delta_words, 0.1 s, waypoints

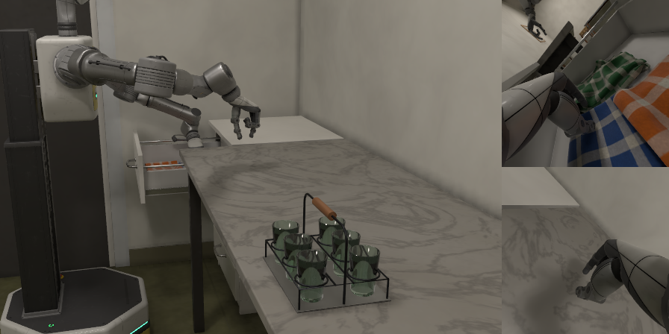R -20 395 1871, 0 100 0, 85 0 53, 17, tips 15 27 134, 16 74 136, 7 47 80, -11 43 71. L -247 689 2485, 21 95 -22, -22 26 94, 21, tips 14 -25 134, 16 -77 135, 7 -47 80, -11 -44 72. Base. Camera 1319, 0 26 96, 100 0 0

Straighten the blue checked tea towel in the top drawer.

R up 1 open 1t500500500i500501500m500500500r500500500 L down 2 tipaway 0 close 1t500500500i500500500m500500500r500500500 B500501500
